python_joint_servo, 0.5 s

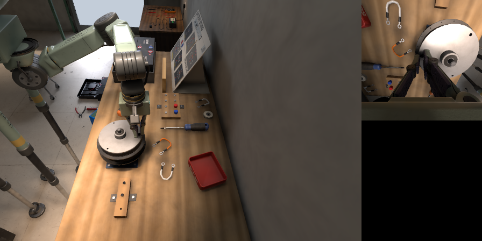R joints -11 114 82 92 66 97 8, 624 -324 121, 0 0 -100, -100 4 0, 8. Torso joints 594. Camera 649 -766 636, 18 66 -73, 98 -19 7
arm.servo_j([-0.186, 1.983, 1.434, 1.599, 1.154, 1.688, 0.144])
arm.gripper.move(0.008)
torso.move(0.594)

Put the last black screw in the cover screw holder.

arm.servo_j([-0.178, 1.983, 1.434, 1.607, 1.151, 1.685, -1.062])
arm.gripper.move(0.005)
